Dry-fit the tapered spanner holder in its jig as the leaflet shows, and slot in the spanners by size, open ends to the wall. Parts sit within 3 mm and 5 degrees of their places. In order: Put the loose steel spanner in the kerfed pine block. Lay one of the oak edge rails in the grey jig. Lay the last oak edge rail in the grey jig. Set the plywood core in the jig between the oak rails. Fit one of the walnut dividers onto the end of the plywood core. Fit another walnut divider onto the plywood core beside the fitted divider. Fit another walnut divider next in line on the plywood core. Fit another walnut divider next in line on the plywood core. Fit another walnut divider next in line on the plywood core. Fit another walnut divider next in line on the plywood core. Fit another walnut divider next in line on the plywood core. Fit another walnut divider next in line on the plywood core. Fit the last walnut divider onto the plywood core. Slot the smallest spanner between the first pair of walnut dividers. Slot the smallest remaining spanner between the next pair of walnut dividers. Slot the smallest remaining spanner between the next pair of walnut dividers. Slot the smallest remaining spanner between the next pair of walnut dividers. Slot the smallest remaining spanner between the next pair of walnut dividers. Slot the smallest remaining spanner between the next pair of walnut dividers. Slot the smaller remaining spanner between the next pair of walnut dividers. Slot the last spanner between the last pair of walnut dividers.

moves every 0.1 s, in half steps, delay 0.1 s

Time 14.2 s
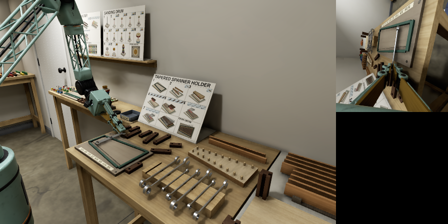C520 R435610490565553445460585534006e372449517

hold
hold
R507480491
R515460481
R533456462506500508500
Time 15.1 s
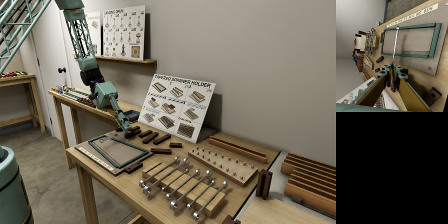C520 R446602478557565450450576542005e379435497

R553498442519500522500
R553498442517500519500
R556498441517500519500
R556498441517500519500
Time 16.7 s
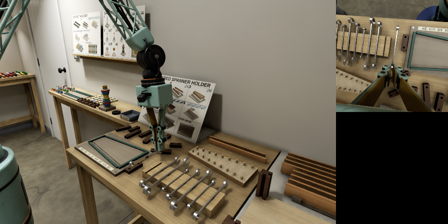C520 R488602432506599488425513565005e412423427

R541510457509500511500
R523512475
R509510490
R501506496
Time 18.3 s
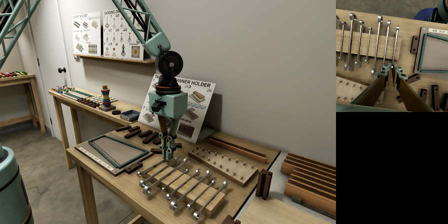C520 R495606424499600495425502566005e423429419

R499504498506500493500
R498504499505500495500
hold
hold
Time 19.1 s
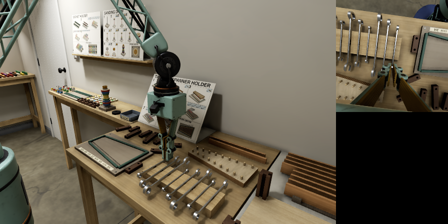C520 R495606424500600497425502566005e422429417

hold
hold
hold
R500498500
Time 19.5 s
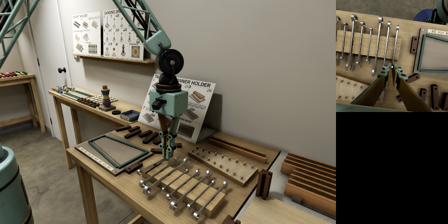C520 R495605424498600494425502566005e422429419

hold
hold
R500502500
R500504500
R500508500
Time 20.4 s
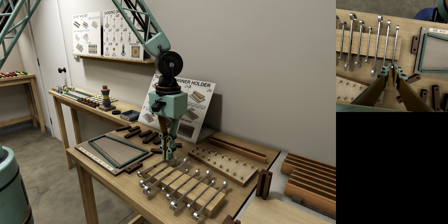C520 R495606424499600495425503566005e423429418

R499504498505500495500
R500504500
R500504500
hold
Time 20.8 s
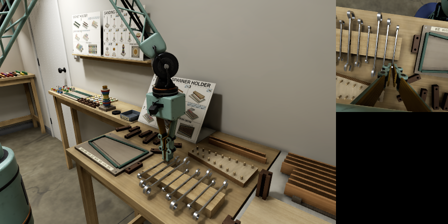C520 R495607424503600499425503566005e422428416

hold
R499498502498500499500
R501494502495500503500
R501488502494500507500
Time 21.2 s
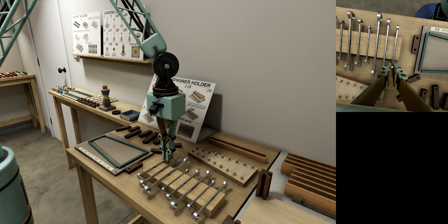C520 R495607424502600498425503566005e422428417

R502486501494500507500
hold
R500498500498500501500
hold
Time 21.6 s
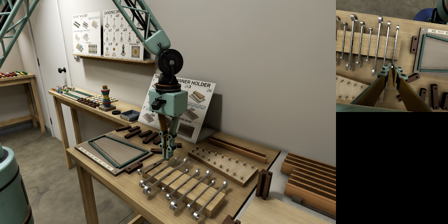C520 R495604424499600495425502566005e422429418

hold
hold
R500502500
R500506500
R500510500
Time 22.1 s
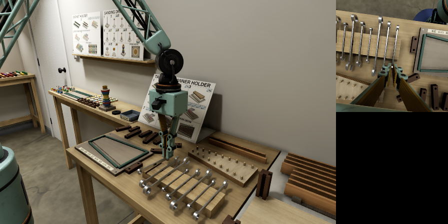C520 R495605424498600494425503566005e422429419

R500510500503500497500
R501508498505500495500
R499504498506500493500
R498504499505500495500
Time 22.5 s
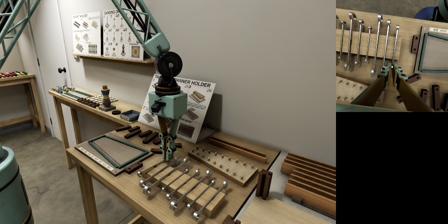C520 R495607424500600496425503566005e423429418

R498502499
hold
hold
R500504500501500498510
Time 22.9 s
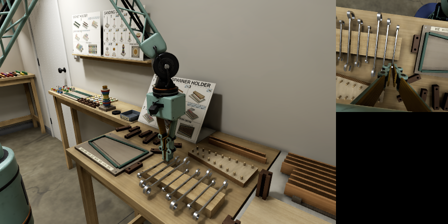C520 R495607424502600498425502566005e422429417

R500504500501500498504
hold
hold
hold
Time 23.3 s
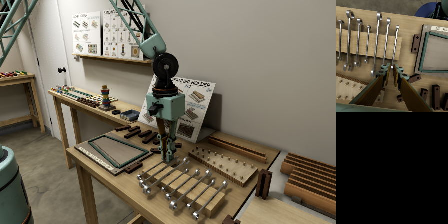C520 R495607424502600498425503566010e422429417

hold
hold
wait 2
R500472500
R504448501500496500500
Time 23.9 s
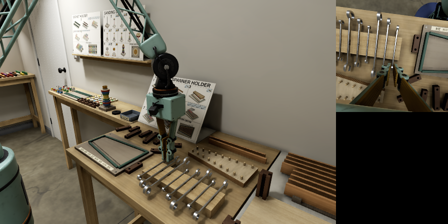C520 R495607424502600498425503566010e422429417

R526444509500484500500
R557466520499470502505
R578488526499456502500
R586496526501446502500
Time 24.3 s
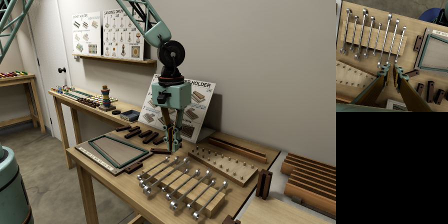C520 R502597426502600499416503554010e419426417

R594500528502442501500
R597502531500440500500
R599502533501440498500
R601502532501440498500
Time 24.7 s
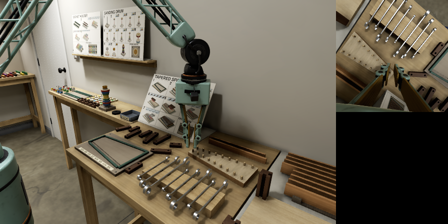C520 R521597432500600499401500515015e430435420

R600502530503440497500
R599502532503440497500
R599502532501440496500
R599504532501442496500
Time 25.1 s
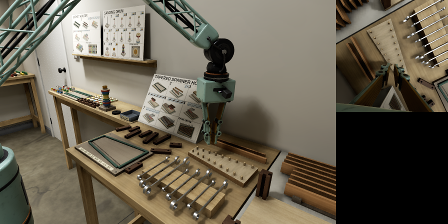C520 R541597438499600500404499473015e442447423

R590504529501442496500
R580506524501442496500
R571510522501450496500
R563516519501462496500
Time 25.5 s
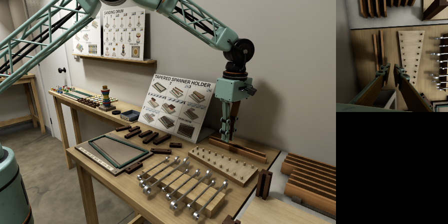C520 R559597444498600500423498436015e454462427

R546524515501478496500
R529528508
R514520502
hold
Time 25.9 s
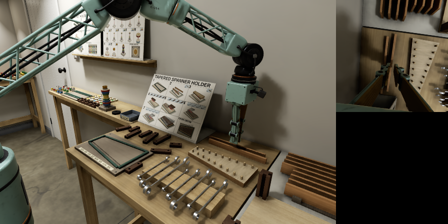C520 R567602447498600500433498426015e461472429

hold
hold
R502510501501500498500
R501518502501500496500
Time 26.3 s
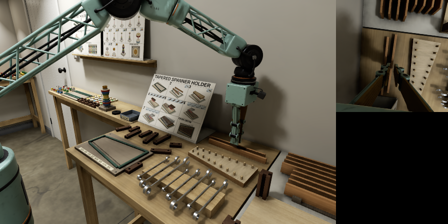C520 R568602447499600500433500426015e461472429

R501526502
R500526500
R502526499
R500522500
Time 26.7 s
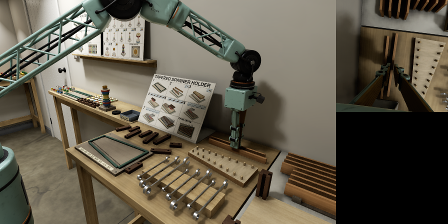C520 R568607447501600500433501426015e461473429

R500512500
hold
hold
R500500500498500499485
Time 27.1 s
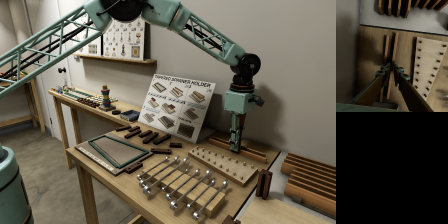C520 R568610447501600500433501426015e462475429

hold
R499500502500500500500
R500500500
hold
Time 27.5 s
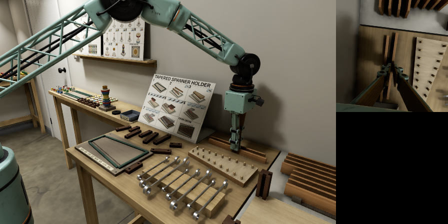C520 R568610447501600500433501426008e462474429

hold
R500472500
R500442500
R498406499
R492398498
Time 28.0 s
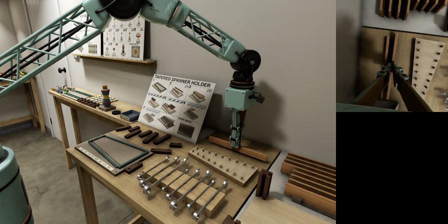C520 R568604447501600500433501426008e460472429

R453422491
R413458484499502502500
R387486479
R381490480499504502500
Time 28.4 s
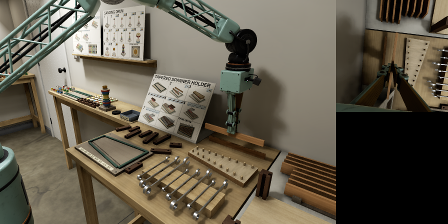C520 R559589445502600500432502426008e451458427

R383496480
R383498480
R384498478500502508500
R383500480
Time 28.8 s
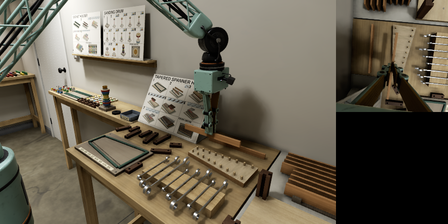C520 R535588441504600500431503428008e434440424

R383500482498504506500
R381500486
R380498490498502506500
R382500492500502506500
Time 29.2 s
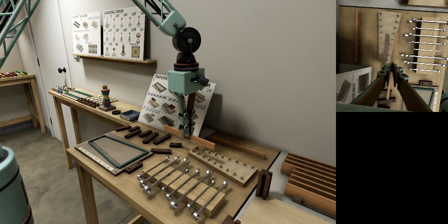C520 R511588438504600500429503429008e419427422

R381500496
R382500499500502506500
R381500504498502506500
R382500507498502506500
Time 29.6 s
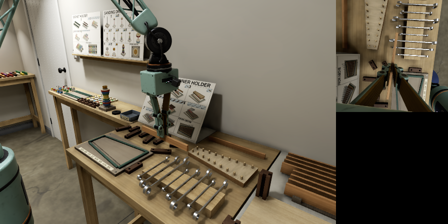C520 R487588436503600501428503430008e404418421

R383500509499502504500
R383500511501502504500
R382500513500502506500
R382502513500504506500
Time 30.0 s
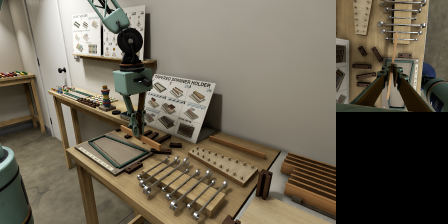C520 R463588438504600500427503431008e389410421

R384508514
R387520512501502504500
R402542510501502504500
R419560509
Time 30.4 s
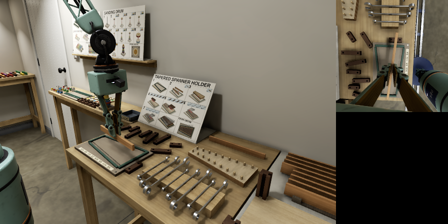C520 R439590441504600500426502433008e376405422

R453562506
R481548503
R496528499
R500514500501500502500
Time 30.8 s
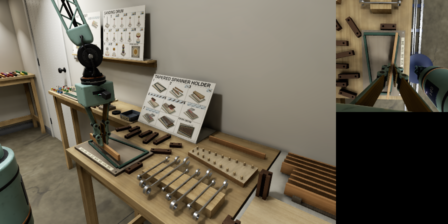C520 R428601442502600500425501433008e382408427

hold
hold
hold
R500504500
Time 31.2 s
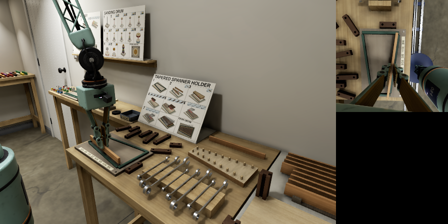C520 R428603442501600500425501433008e385409427

R498508499
R500510500
R500512500499500498500
R500512500
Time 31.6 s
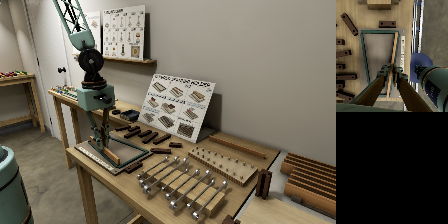C520 R427605442501600500425501433008e386410427

R500512500
R500508500
hold
hold
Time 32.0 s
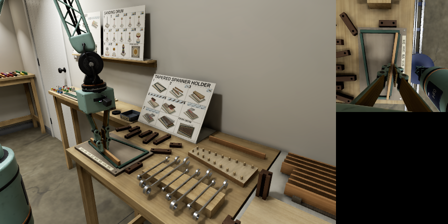C520 R427607442502600500425501433008e389411429

R500500500500500500510
hold
hold
hold
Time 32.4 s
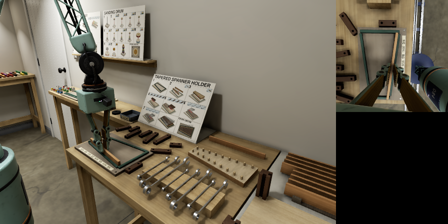C520 R427607442502600500425501433017e389411429

hold
hold
R506476500
R518454501
R553450504
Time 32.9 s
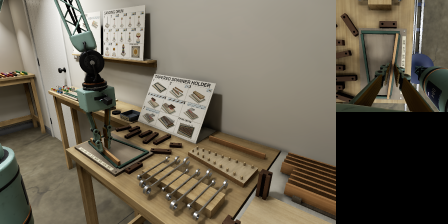C520 R428604442502600500425501433019e387410428

R589468508499498502513
R611484510499496502500
R616492509
R617498512501498498500
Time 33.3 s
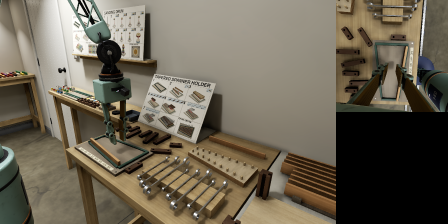C520 R446597443501600500427500432032e387410426

R617502512501498498500
R616500509
R616502509499496496500
R615502511
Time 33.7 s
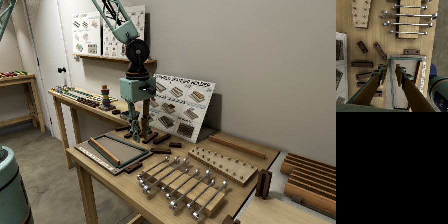C520 R470597446499600500427500431032e401416427

R615502511
R618500510501498496500
R618502510
R618502510501496496500
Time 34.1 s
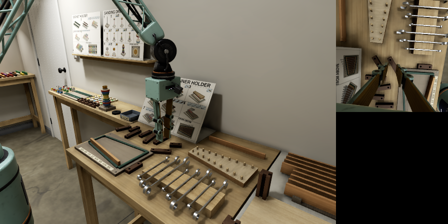C520 R494597448499600500429499429032e414425428

R615502511
R615502511500498494500
R615502511500498494500
R616502509
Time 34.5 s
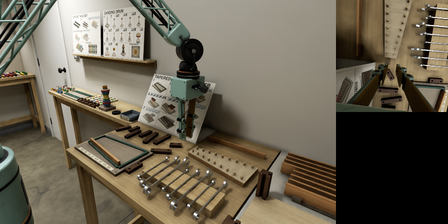C520 R517597450499600500431499428032e428435430

R616502509502496494500
R618504510
R615502511
R617504512501498496500
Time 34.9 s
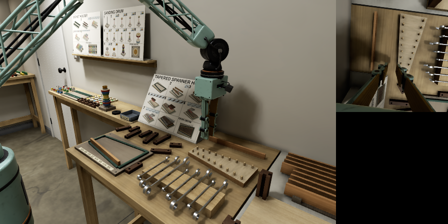C520 R541597452499600500432499427032e442448431

R617506512501496496500
R615512511
R603516510500498494500
R567526506
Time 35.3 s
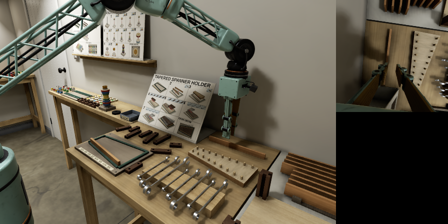C520 R564598454498600500434499425032e456467432

R529534502
R504524499
R500510500
hold
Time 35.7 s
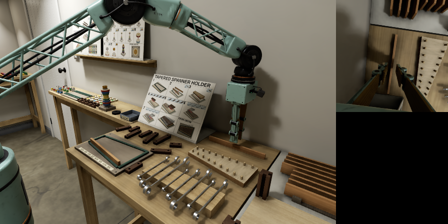C520 R570603455499600500434499425032e462477433

hold
R500510500
R500520500
R500532500
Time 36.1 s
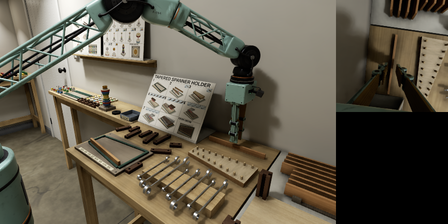C520 R570604455501600500434500425032e462475433

R500536500
R500532500
R500524500
R500512500
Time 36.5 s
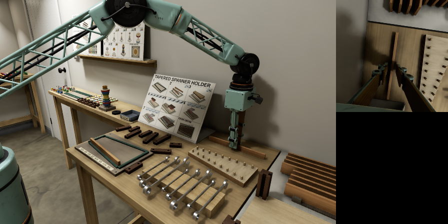C520 R570611455501600500434500425032e463478434

hold
hold
R500500500502500501469
hold
hold
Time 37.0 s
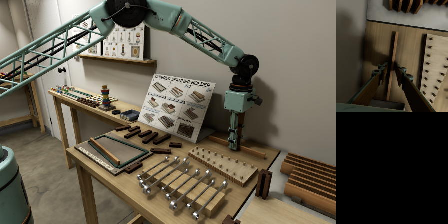C520 R570611455501600500434501425032e464479433

hold
hold
hold
hold
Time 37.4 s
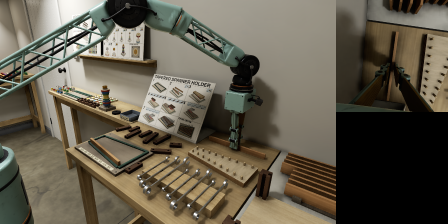C520 R570611455500600501434501425010e464479433

hold
hold
hold
R500472500
R497444497
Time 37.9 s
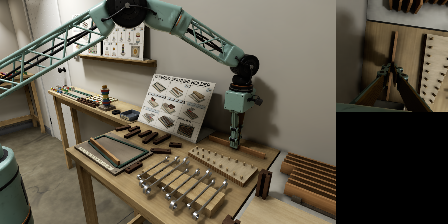C520 R570611455500600501434501425008e464479433

R483420487
R468422474500498500500
R441446452499498502500
R418474436499498502500
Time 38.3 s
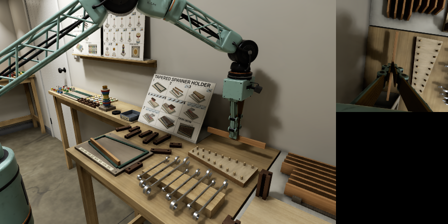C520 R566596451502600501435502424008e458469431

R406496428499498504500
R403496430499498504500
R401496439498498506500
R395498450498498506500
